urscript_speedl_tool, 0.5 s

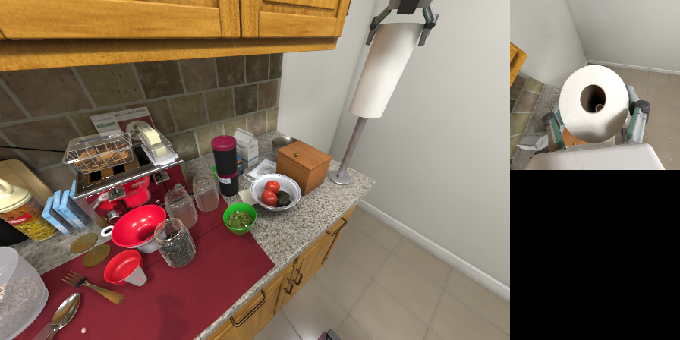R 384 11 592, 37 74 56, 84 0 -55, 105. Base. Head 23 38. Camera 1412, 0 61 79, 100 0 0

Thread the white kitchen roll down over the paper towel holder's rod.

speedl(in_tool([-0.125, 0.000, 0.140, 0.00, 0.01, 0.00]), a=5)
rq_move(45)
set_base([0.000, 0.000, 0.000])
set_head([0.00, 0.00])
